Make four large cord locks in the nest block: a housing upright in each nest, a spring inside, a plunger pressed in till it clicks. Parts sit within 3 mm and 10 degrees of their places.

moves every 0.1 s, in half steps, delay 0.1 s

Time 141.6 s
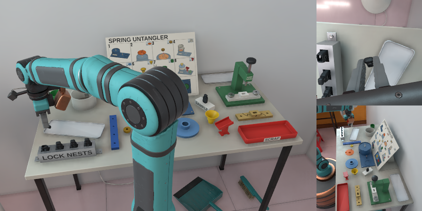C537 R391671452492599493449502586016

R506478430448400552500
R510474432442400544500
R514472434436400538500
R518472440434404528500
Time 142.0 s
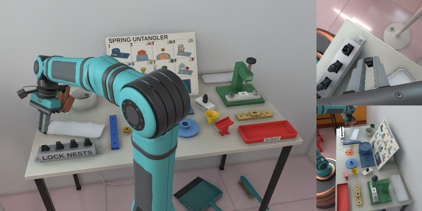C537 R392668442479589460413502549016

R522474446434410520500
R524482452442420510500
R522492458450432504500
R520500464462446500500
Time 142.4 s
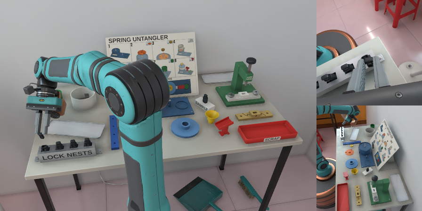C537 R395665434496570428400500505016

R516504472472460498500
R512504482482474498500
hold
hold
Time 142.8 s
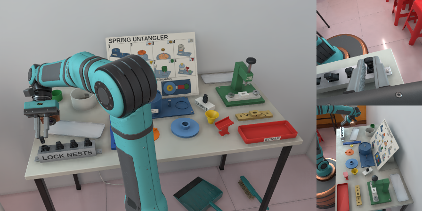C537 R397666429514558420401500483016

hold
R502498498
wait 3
R502504498
R502510498500502500500
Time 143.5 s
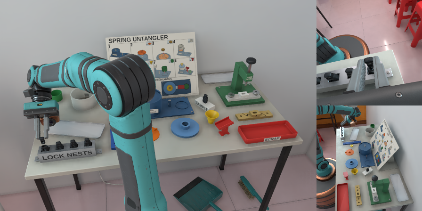C537 R397666429514557419402500482016

R502516498
R502518498
R502518498
R502518498
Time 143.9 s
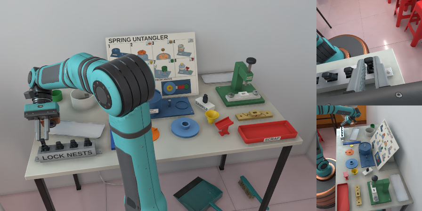C537 R397669429514557419401500483016

R502518498
R502514498
R502510500
hold
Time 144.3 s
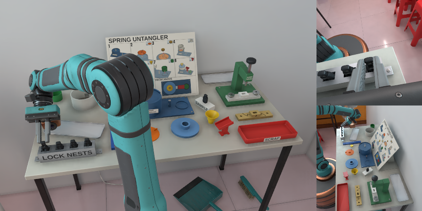C537 R397671429514557419401500483016

hold
hold
R502498498
hold
R502498498500500500510
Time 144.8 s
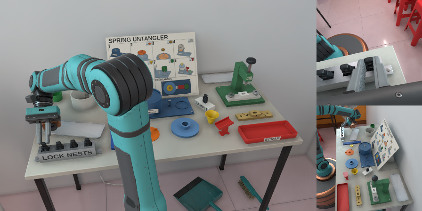C537 R397672429514557419401500483016

R502498498500500500509
hold
hold
hold
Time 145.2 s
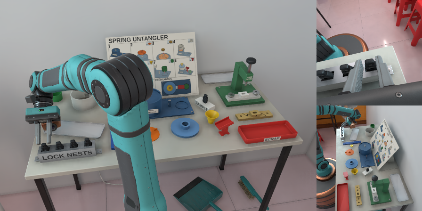C537 R397672429514557419401500483025

hold
R500486508
R498474516
R498464524504500502500
R498460524512500502500
R500466514526500504500
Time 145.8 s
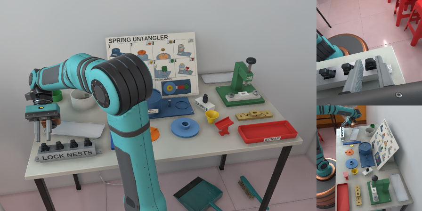C537 R397669431514558420401500483025

R502476504544500508500
R502486494564498512500
R504490488582498514500
R504496486590498516500
